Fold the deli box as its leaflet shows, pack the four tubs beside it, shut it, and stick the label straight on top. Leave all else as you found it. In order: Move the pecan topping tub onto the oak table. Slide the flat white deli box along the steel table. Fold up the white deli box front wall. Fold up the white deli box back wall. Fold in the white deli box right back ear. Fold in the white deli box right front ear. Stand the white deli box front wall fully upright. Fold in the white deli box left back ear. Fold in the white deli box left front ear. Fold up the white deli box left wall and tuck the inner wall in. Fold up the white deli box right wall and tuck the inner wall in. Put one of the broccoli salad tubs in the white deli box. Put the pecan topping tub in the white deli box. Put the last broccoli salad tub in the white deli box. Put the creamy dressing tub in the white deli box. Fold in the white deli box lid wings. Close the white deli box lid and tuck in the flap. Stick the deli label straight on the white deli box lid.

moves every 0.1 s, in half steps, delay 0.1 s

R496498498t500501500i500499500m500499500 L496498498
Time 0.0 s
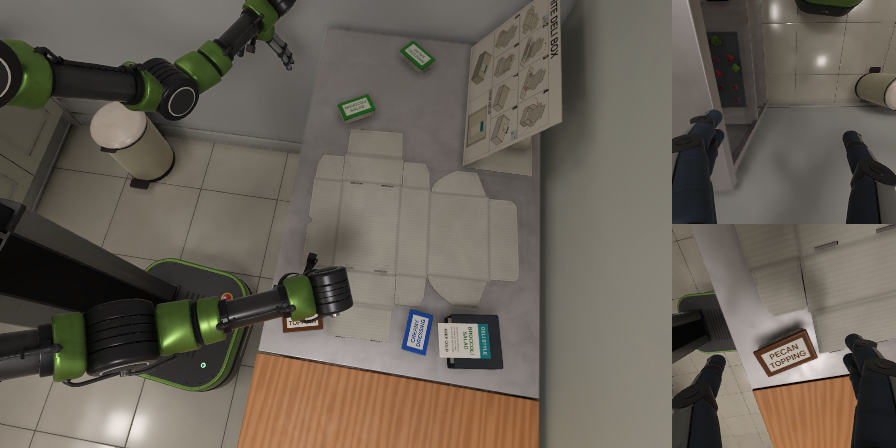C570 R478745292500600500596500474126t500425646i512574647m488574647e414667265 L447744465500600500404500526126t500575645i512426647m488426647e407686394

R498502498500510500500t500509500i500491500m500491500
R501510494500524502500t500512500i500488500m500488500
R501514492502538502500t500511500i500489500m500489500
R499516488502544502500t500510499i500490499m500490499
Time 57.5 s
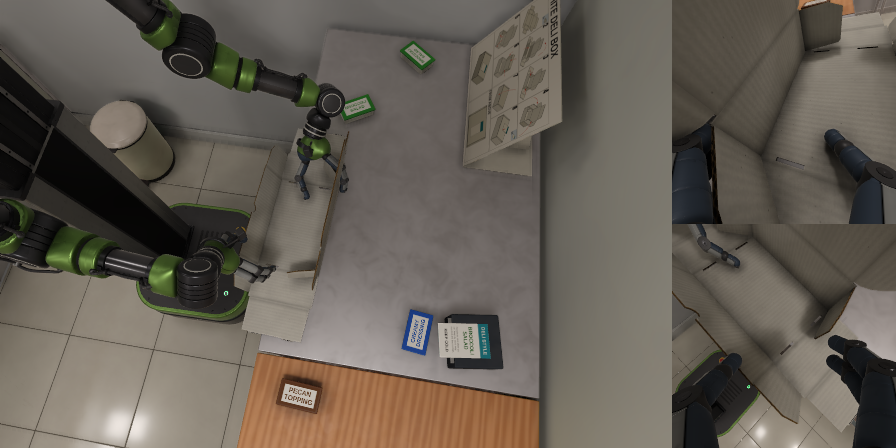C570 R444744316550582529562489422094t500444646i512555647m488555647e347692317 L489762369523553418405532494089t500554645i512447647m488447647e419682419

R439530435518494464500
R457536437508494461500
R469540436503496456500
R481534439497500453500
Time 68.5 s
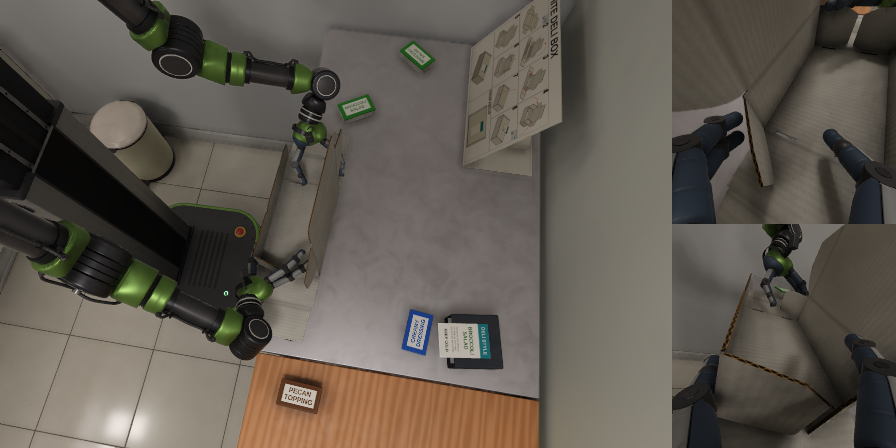C570 R461757325545521587583455467126t500423645i512573647m488591637e386688300 L487757379526562426403516480085t500551646i512448647m488449647e411686422

L483492510504474537500t500501500i500501500
Ri500501499 L481492510504474535500
L477492506504476533500t500498500i500502500m500502500
L469496493503480525500t500495500i500505500m500505500
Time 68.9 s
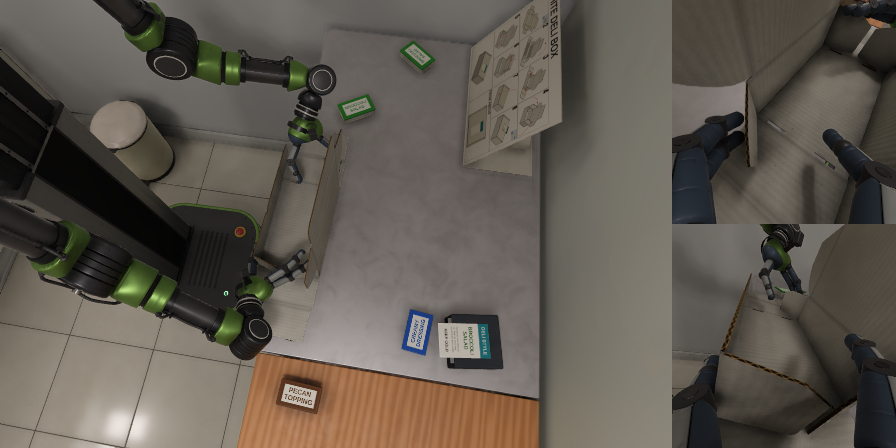C570 R461757325545521587583455467126t500423645i512573647m488591637e386688300 L483756380523569432406497465086t500552646i512449647m488449647e408687422

L459498473502486516500
L453500451t500495500
L459502433t500488499i500510500m500509500
L475500421t500484499i500514500m500511500
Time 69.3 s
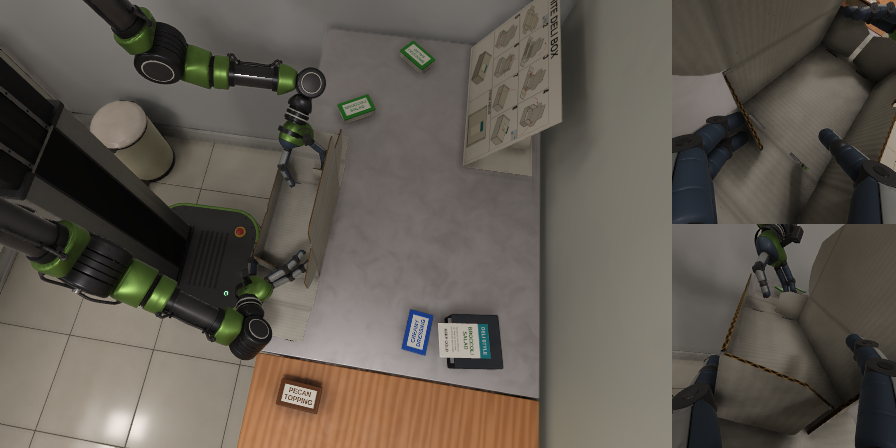C570 R461757325545521587583455467126t500423645i512574646m488591637e386688300 L477755376522572435410489457078t500547646i512449646m488454647e400689421

L489500414t500490500i500514501m500507500
L488476428t500500501i500509500m500500501
L476448459t500513501i500494500m500490500
L464428502500500498500t500519500i500486500m500485500
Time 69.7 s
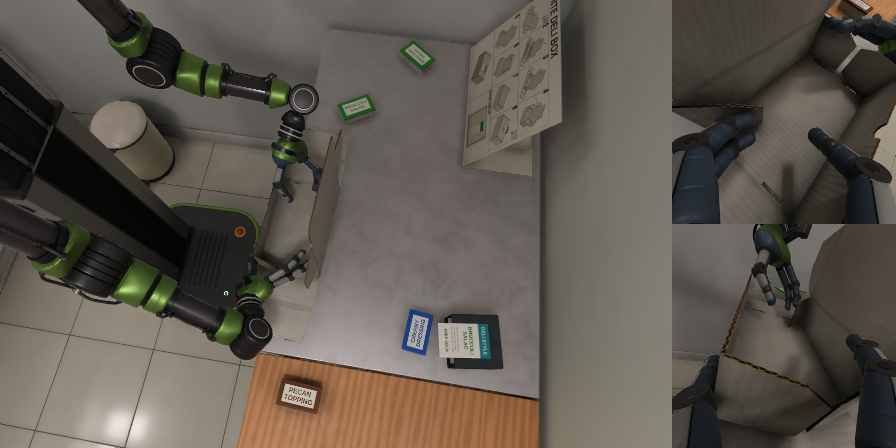C570 R461757325545521587583455467126t500423645i512574646m488591637e386688300 L474753363522572435410489457059t500537646i512460647m488460647e397690419

L461426540499500494500t500517500i500486500m500486499
L467442577500498482500
L477464600501496470500
L483480613500492460500
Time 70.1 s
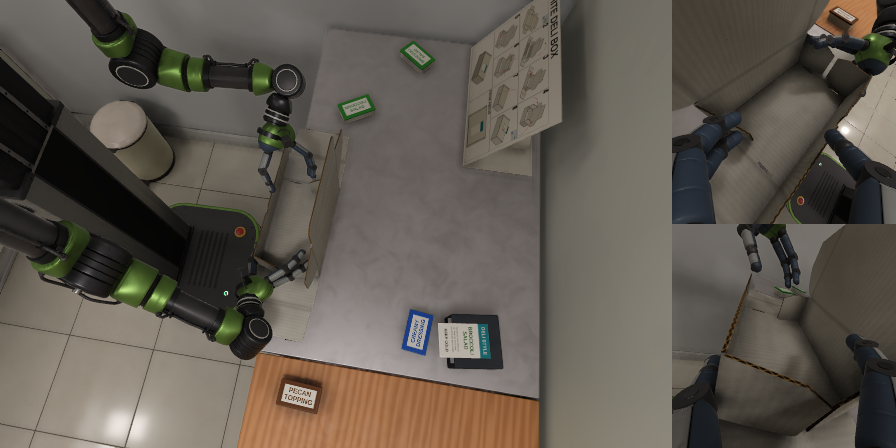C570 R461757325545521587583455467126t500423645i512574646m488591637e386688300 L468741373529570435410497456092t500555646i512445647m488446647e382692421

L487486617501490454500
L487494619503492456500
L487502617502492460500
L488522609503494472500
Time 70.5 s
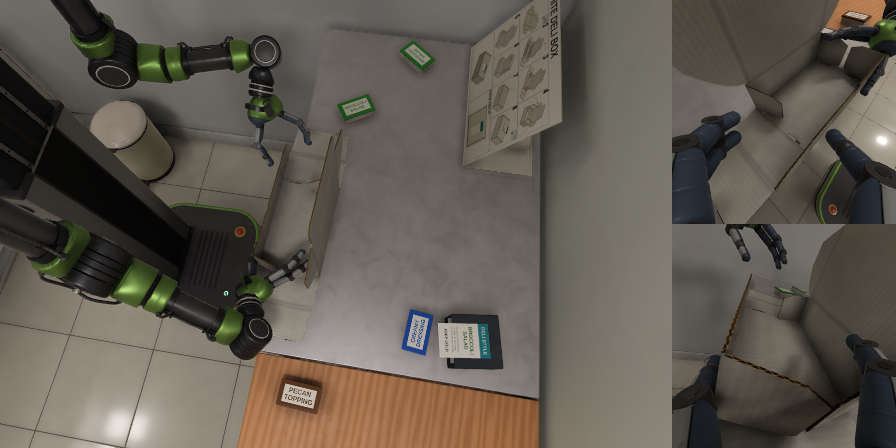C570 R461757325545521587583455467126t500423645i512574646m488591637e387688300 L466739393549561437414519452093t500555646i512445647m488445646e370693420

L489544597
L498560570
L512566542
L535550508
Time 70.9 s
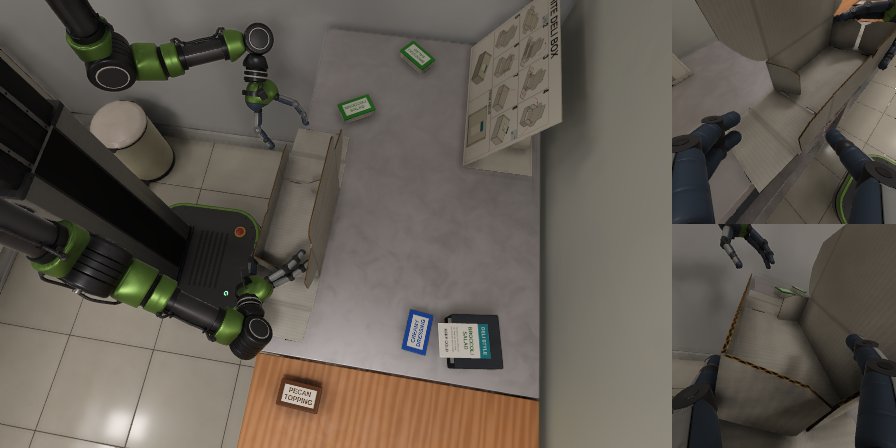C570 R461757325545521587583455467126t500423645i512574646m488591637e387688300 L465747406554557438417525451093t500555646i512445647m488445646e371693420

L560528483
L578510464
L583504455
L575504444
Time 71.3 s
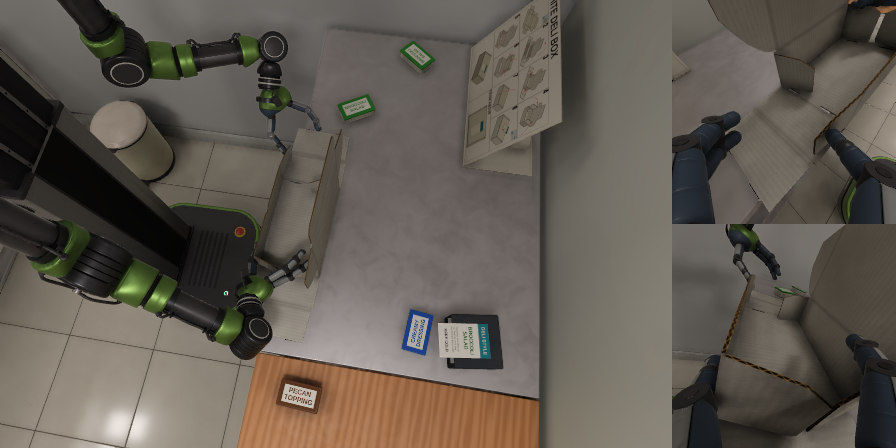C570 R461757325545521587583455467126t500423645i512574646m488591637e387688300 L476751402553558438416525451093t500556646i512445647m488445646e381693423

L562504430
L541506416
L520506408t500500499
L505510404
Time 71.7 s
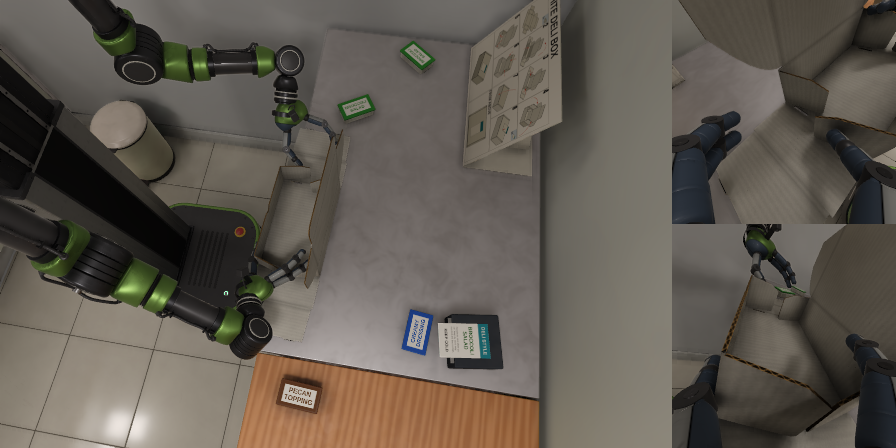C570 R461757325546521586583455467126t500423645i512574646m488591637e386688300 L483751391553558439416525451094t500556646i512445647m488445646e386692423

L494512405
L494510427t500501500
L494506459
L483482488
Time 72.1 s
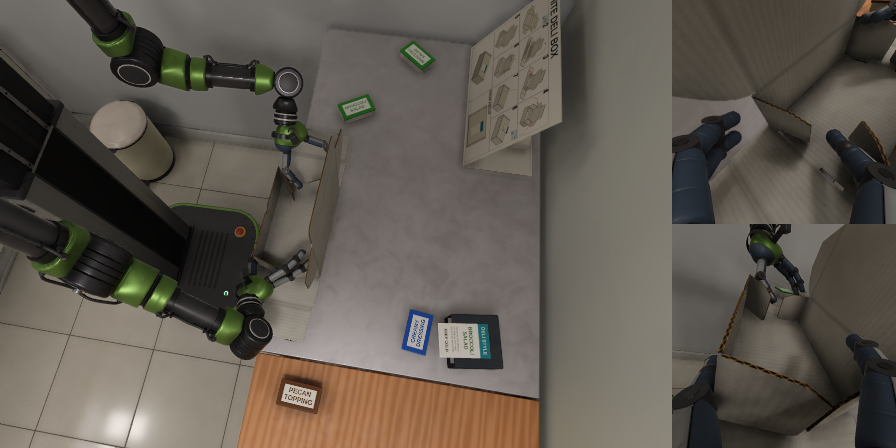C570 R461757325545521587583455467126t500423645i512574646m488591637e387688300 L483753377553558439416525451093t500556645i512445647m488445646e386692421

L469450509
R498512504 L470432537
L483428563500500498500t500498500i500502500m500503500
L494448570499504488500t500496500i500503500
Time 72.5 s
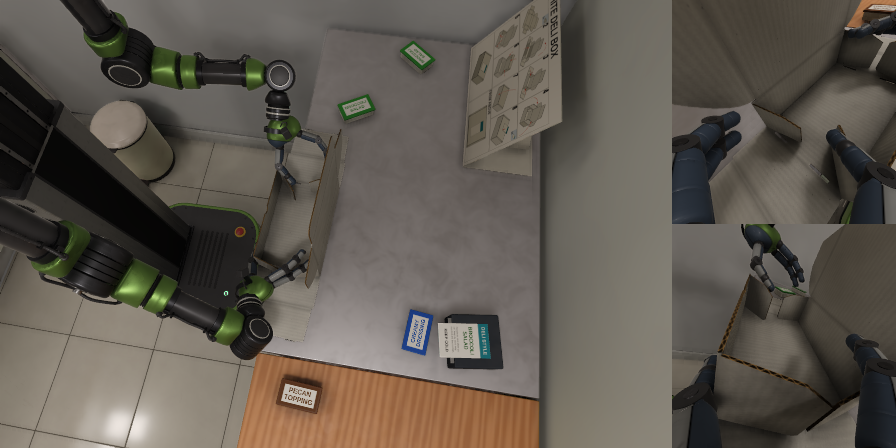C570 R461757325545521587583455468126t500423645i512574646m488591637e387688300 L479745380553558439417525451093t500556645i512445647m488445646e380693421

L495472562498510478500t500489501i500508501m500509501
L492492551500516468500t500482500i500513500m500514500
L487504543500518460500t500501500i500501500m500499500
L482512538503520456500m500495500
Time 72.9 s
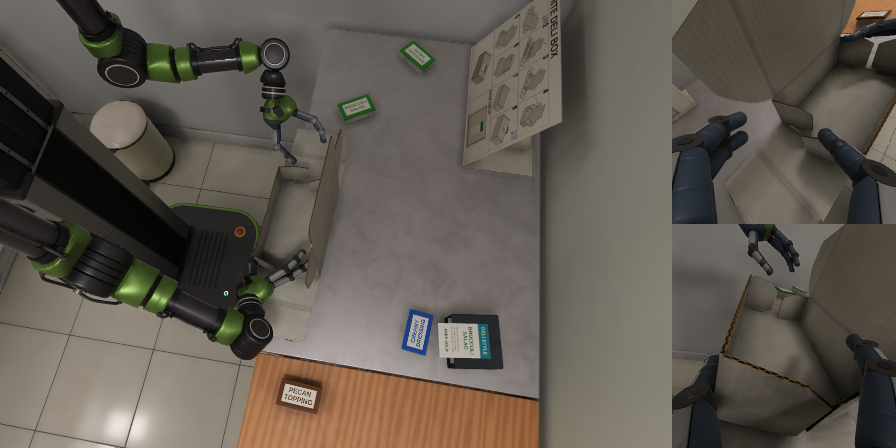C570 R461757325545521587583455468126t500423645i512574646m488591637e387688300 L478740390557551435418535456071t500543646i512454647m488455647e377693421

L480516534503520456500i500493500
L480516534505520456500
L480518532505520456500
L478522532507522456500
